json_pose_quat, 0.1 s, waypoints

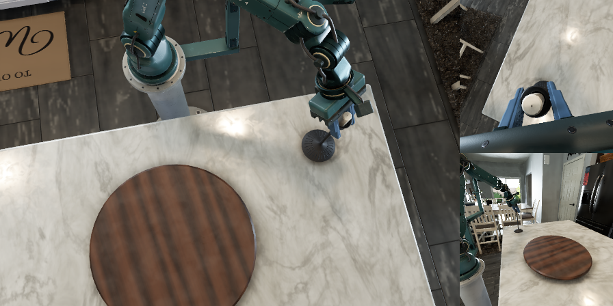R 331 401 1120, 41 26 -87, 54 -84 0, 35. Camera 526 111 1906, -22 5 -97, 19 98 1
{"arm": {"position": [0.331, 0.401, 1.120], "rotation": [0.071, -0.928, -0.272, -0.243], "gripper": 0.035}}

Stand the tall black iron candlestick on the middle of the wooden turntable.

{"arm": {"position": [0.332, 0.401, 1.136], "rotation": [0.073, -0.928, -0.272, -0.244], "gripper": 0.000}}
